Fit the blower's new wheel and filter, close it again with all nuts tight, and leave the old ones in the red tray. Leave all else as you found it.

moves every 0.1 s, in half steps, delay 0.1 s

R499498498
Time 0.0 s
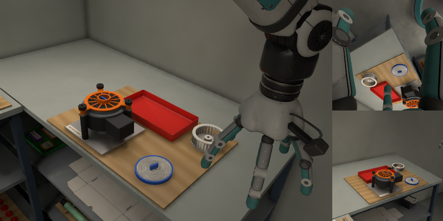C532 R547588348500600500418500557158t500410647i585472647m553573647r447573647l415472647e466476311

B503502500
B510506500
B519512500
B529518500
B537523500
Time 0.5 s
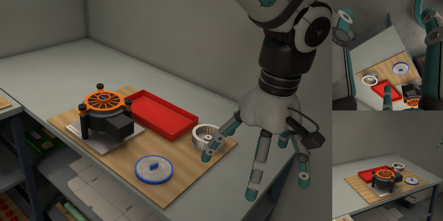C532 R547588354500600500418500557158t500410647i585472647m553573647r447573647l415472647e466476316

B542526500
B545528500
B546529501
B545528501
B541526500
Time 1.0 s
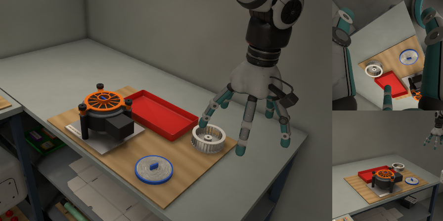C532 R549588386500600500418500557158t500410647i585472647m553573647r447573647l415472647e468476348

B536523500
B529518500
B521513500
B511507500
hold
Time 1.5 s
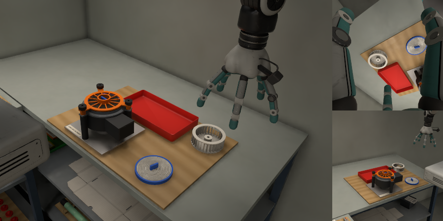C532 R549588403500600500418500557158t500410647i585472647m553573647r447573647l415472647e468476365

hold
hold
hold
hold
hold
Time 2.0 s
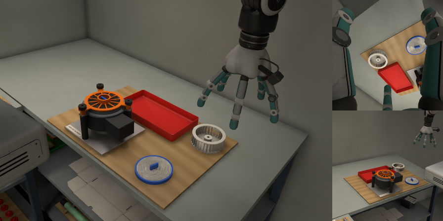C532 R550588402500600500418500557158t500410647i585472647m553573647r447573647l415472647e468476365

hold
hold
R499484498t500502500i498501500m499499500r501499500l502501500
R496470501500502500500t500505500i495502500m497496500r503496500l505502500
R486466508500508500500t500508500i492503500m495493500r505493500l508503500
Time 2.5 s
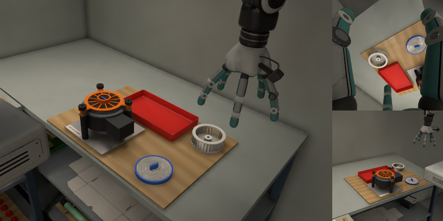C532 R549585402500600500418500558158t500413647i583473647m551571647r449571647l417473647e467475364

R473470518500518500500t500510500i491503500m494492500r506492500l509503500
R462484526500532500500t500510500i491503500m494492500r506492500l509503500
R457498533500544500500t500507500i491503500m494492500r506492500l509503500
R455508534500550500500t500505500i490503500m494492500r506492500l510503500
R454510532500552500500t500505500i490503500m494491500r506491500l510503500
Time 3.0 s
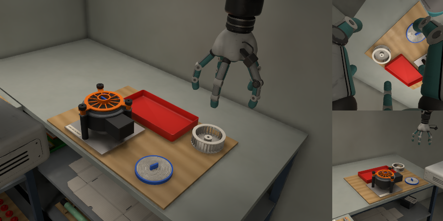C532 R540582410500600500441500580129t500426647i568478647m542558647r458558647l432478647e461472366

R456512531500552500500t500506500i490503500m494491500r506491500l510503500
R457512533500552500500t500507500i490503500m494491500r506491500l510503500
R457512533501552502500t500508500i489503500m493491500r507491500l511503500
R457512533503552500500t500508500i489504500m493491500r507491500l511504500
R456512531502552499500t500509500i489504500m493491500r507491500l511504500
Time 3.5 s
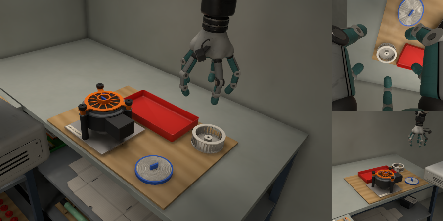C532 R528586419500600500486500599099t500437647i552483647m532544647r468544647l448483647e457471369

R456512531500552500500t500509500i489504500m493491500r507491500l511504500
R454512532500552500500t500508500i489503500m493491500r507491500l511503500
R455512534500552500500t500509500i489503500m493490500r507490500l511503500
R457512533501552502500t500510500i489503500m493490500r507490500l511504500
R459512531501552502500t500511500i489504500m493490500r507490500l511504500
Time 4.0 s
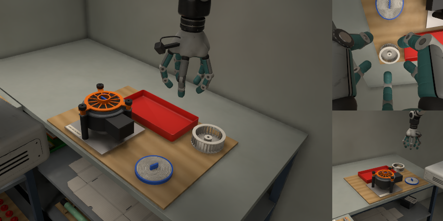C532 R516590429500600500534500594066t500452647i536488647m522531647r478531647l464488647e453470373

R457512530500552500500t500511499i494502499m496495499r504495499l506502499
R456512531500552500500t500511499i494502499m497495499r504495499l506502499
R456512531502554499500t500511500
R457512533502554499500t500505500i499500500m499499500r500499500l501500500
R457512533501552502500t500510496i483506493m489486493r510486493l517505493
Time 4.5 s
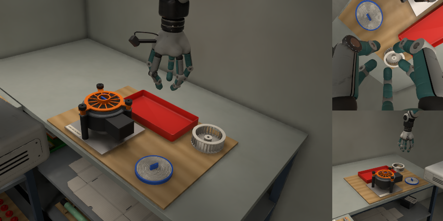C532 R506593437501600500572500570044t500467647i528491646m517523646r483523646l472491646e450470376

R457512533501552502500t500501500i499500500m499499500r500499500l501500500
R459512531500552500500t500501501i501500501m501501501r499501501l499500501
R457512530500552500500t500511496i488504494m493490494r507490494l512504494
R456510531503552500500t500500501i503499501m502503501r498503501l497499501
R456510531503552500500t500500501i501500500m501501500r499501500l499500500
